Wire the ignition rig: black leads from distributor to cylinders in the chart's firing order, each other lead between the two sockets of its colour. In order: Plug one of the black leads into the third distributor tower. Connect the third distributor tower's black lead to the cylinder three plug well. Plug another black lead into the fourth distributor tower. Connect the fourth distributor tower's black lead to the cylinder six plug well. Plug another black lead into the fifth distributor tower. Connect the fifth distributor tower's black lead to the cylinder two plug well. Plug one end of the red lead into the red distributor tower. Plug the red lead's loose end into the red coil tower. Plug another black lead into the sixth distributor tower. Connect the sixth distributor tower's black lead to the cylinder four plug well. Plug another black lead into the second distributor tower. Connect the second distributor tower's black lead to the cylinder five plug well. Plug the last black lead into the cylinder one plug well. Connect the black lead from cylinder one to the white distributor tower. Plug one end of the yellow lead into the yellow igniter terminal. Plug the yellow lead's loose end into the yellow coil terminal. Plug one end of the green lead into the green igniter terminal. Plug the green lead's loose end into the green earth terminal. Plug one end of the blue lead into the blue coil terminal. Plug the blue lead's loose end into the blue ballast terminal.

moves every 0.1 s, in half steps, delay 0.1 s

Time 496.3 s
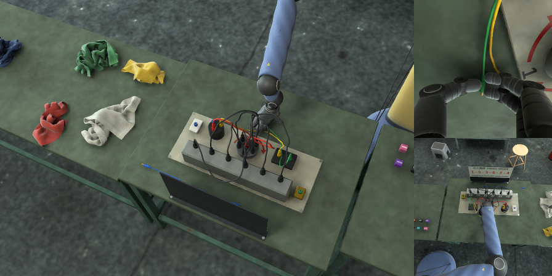C562 R532936497487599508419494442004t500486658i515512659m485513660e565812589

R511482506502488499500m500497499
R520466511504474498500i500498499
R529448516506458498500
R536436519507446495500
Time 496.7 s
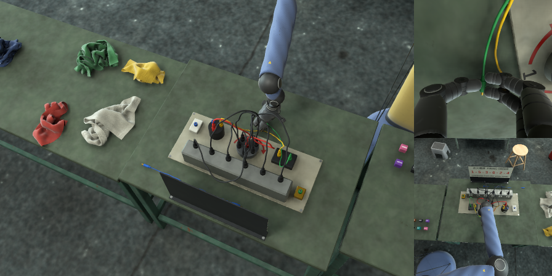C562 R535932499487599508428496431004t500486658i515512660m485513660e564808593

R551434518504436494500t500504498i500496498m500496498
R560438518503428492500
R566444518501422493500t500505498m500495498
R571448513498420494500t500505497i500495497
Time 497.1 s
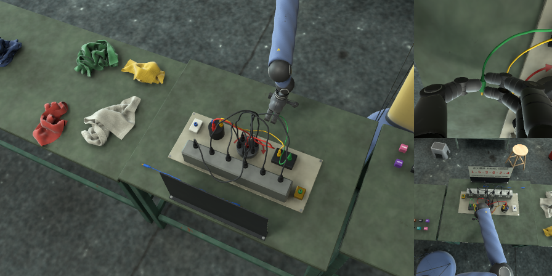C562 R546918503487599504472500404004t500486658i515512660m485513660e564800604

R573454513497422497500t500506497m500494497
R573456513497422499500
R573456513497422499500e507460547
R572458511496422500500t500507496i500494497m500493496
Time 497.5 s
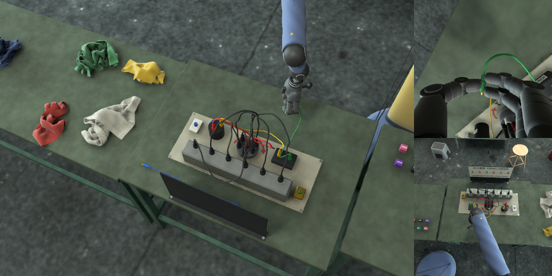C562 R561908505488599495532499405004t500486658i515512660m485513661e566792614

R571460504494422502500
R570462501493422505500t500508495i500493497m500492496
R567462493492422508500
R563464484493424509500
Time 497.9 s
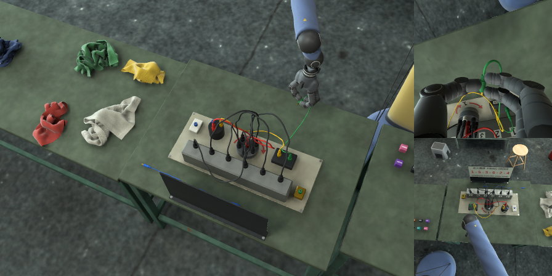C562 R576900506491598484580498440003t500486658i515511660m485513660e568786622

R559466471494422511500
R552468454495422513500
R544470436494424516500
R537474419494424516500e487520458
